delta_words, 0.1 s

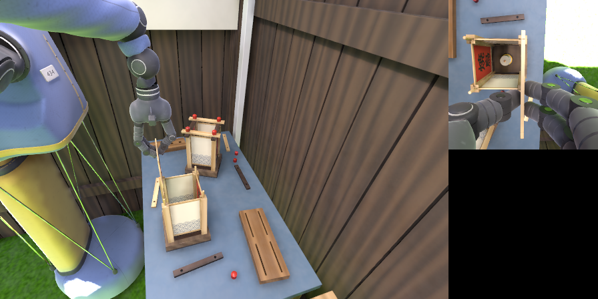R -195 434 570, -1 100 -3, -97 -1 -25, 0, tips 0 -13 176, 15 8 176, -15 10 178. Base. Camera 1626, 3 60 80, 100 -5 0

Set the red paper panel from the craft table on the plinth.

R down 4 open 1t500508497i500490495m500491496 B500500500
